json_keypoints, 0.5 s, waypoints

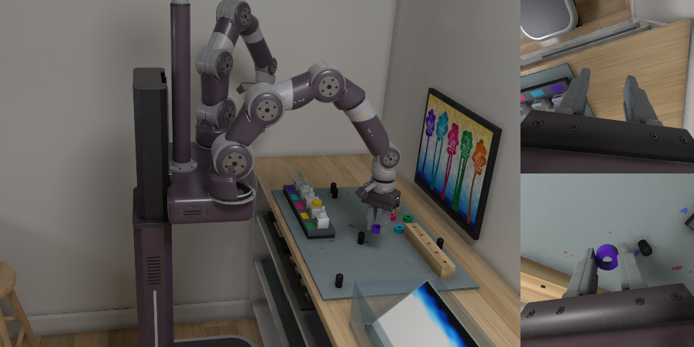R 480 -208 102, 1 0 -100, -64 77 -1, 30. L 256 386 205, 0 0 -100, 45 89 0, 46. Base. Camera -152 -1610 898, 18 90 -40, 98 -18 4
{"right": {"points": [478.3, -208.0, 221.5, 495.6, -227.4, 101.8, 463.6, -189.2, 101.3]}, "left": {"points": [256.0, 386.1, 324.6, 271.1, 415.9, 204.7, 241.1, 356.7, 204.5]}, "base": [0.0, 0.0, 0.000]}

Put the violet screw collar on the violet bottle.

{"right": {"points": [449.2, -97.3, 244.2, 459.5, -97.3, 124.2, 439.6, -95.8, 124.1]}, "left": {"points": [256.3, 386.7, 324.4, 271.5, 416.5, 204.4, 241.5, 357.3, 204.3]}, "base": [0.1, 0.0, 0.000]}
